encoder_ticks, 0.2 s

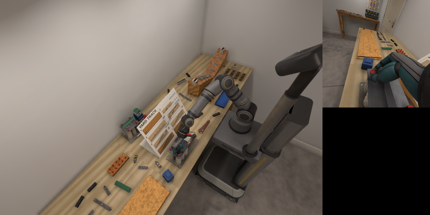R joints -3 39 58 105 -2 17 -3, 284 450 134, -42 24 -88, 52 86 -1, 2, tips 14 28 105, 13 50 106, 5 37 57. Torso joints 571. Base. Camera 54 818 1091, 44 -49 -76, -80 -59 -8
2010,2492,2708,3244,2027,2245,2013,2,14,28,105,13,50,106,5,37,57,571,0,0,2048

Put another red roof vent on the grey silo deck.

2009,2492,2707,3244,2027,2244,2013,4,14,27,105,14,51,106,5,36,57,571,0,0,2048
